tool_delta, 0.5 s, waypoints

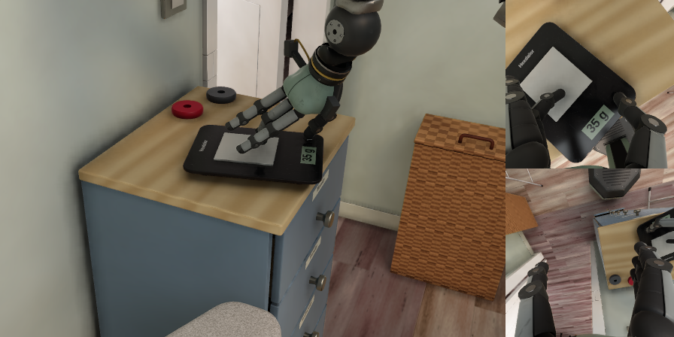R 224 241 1092, 0 100 0, -52 0 -85, 126, tips 0 -75 145, 23 74 147, 0 74 147, -23 74 147. L 75 437 886, -31 88 35, 86 10 49, 75, tips 0 47 145, 23 -101 130, 0 -46 147, -23 -101 131. Camera 479, 2 50 87, 100 -4 0

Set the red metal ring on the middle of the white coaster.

R499500500 L542485494506504492502t500502500i500498499m500499500r500498498
